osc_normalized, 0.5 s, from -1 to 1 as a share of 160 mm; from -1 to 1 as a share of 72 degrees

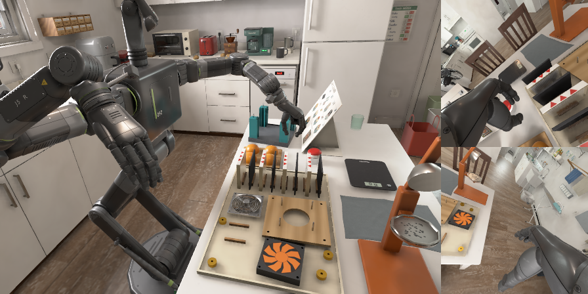R 275 -456 1159, 0 0 -100, 94 -35 0, 96, tips 15 -12 123, 21 106 124, 4 106 125, -13 107 122, -28 104 102. L 527 221 950, 0 -1 -100, -100 -2 0, 26, tips 15 -26 124, 24 -67 125, 6 -68 126, -10 -40 66, -22 -40 59. Base. Camera 600 -840 1452, -31 83 -47, 95 32 -6

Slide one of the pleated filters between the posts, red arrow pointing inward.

[0.005, -0.007, -0.004, 0.000, 0.000, 0.000, -1.00, 0.000, 0.000, 0.000, 0.000, 0.000, 0.000, 0.000, 0.000, 0.000, 0.000, 0.000, 0.000, 0.000, 0.000, 0.000, 0.422, -0.517, -0.135, 0.005, 0.002, 0.025, 0.45, 0.000, 0.000, 0.000, 0.000, 0.000, 0.000, 0.000, 0.000, 0.000, 0.000, 0.000, 0.000, 0.000, 0.000, 0.000, 0.000, 0.000, 0.000]
